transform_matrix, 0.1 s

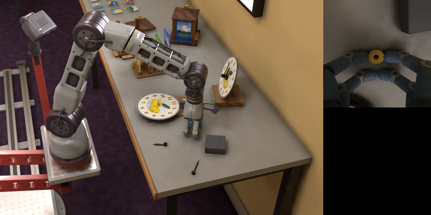R 742 -249 -3, 0 -1 -100, -53 -85 0, 22, tips 18 -20 131, 18 18 131, -18 9 131, -18 -9 130. Camera 249 -1426 1132, 23 74 -63, 96 -29 1
matrix: 0.847 -0.531 0.003 0.742 -0.531 -0.847 -0.007 -0.249 0.006 0.005 -1.000 -0.003; gripper: 0.022; thumb: 0.018 -0.020 0.131; index: 0.018 0.018 0.131; middle: -0.018 0.009 0.131; ring: -0.018 -0.009 0.130

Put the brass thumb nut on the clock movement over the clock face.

matrix: 0.847 -0.531 0.002 0.742 -0.531 -0.847 -0.007 -0.249 0.006 0.005 -1.000 -0.003; gripper: 0.018; thumb: 0.018 -0.016 0.130; index: 0.018 0.015 0.129; middle: -0.018 0.005 0.129; ring: -0.018 -0.005 0.129
